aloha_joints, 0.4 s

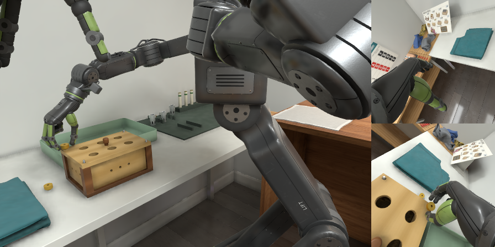R joints 77 11 -93 78 70 -46 15, 519 97 884, 0 -1 -100, 54 84 -1, 30, tips 15 24 124, 24 69 125, 6 69 125, -10 40 62, -21 39 57. L joints 103 122 -53 128 99 -99 26, 203 481 1174, -1 0 -100, -94 -34 1, 96, tips 15 12 123, 21 -106 124, 4 -106 125, -13 -107 122, -28 -104 102. Torso joints 436. Base. Camera -26 768 1192, 22 -92 -31, -97 -22 -3
[1.797, 2.121, -0.920, 2.238, 1.722, -1.732, 0.456, 1.00, 0.015, 0.012, 0.123, 0.021, -0.106, 0.124, 0.004, -0.106, 0.125, -0.013, -0.107, 0.122, -0.028, -0.104, 0.102, 1.352, 0.193, -1.627, 1.358, 1.221, -0.804, 0.260, 0.31, 0.015, 0.024, 0.124, 0.024, 0.069, 0.125, 0.006, 0.069, 0.125, -0.010, 0.040, 0.062, -0.021, 0.039, 0.057, 0.436, 0.000, 0.000, 0.000]

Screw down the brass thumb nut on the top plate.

[1.798, 2.122, -0.920, 2.238, 1.722, -1.732, 0.456, 1.00, 0.015, 0.012, 0.123, 0.021, -0.106, 0.124, 0.004, -0.106, 0.125, -0.013, -0.107, 0.122, -0.028, -0.104, 0.102, 1.288, 0.095, -1.466, 1.022, 1.744, -1.003, -0.805, 0.20, 0.015, 0.028, 0.125, 0.024, 0.061, 0.126, 0.007, 0.064, 0.125, -0.010, 0.040, 0.066, -0.021, 0.039, 0.059, 0.436, 0.000, 0.000, 0.000]
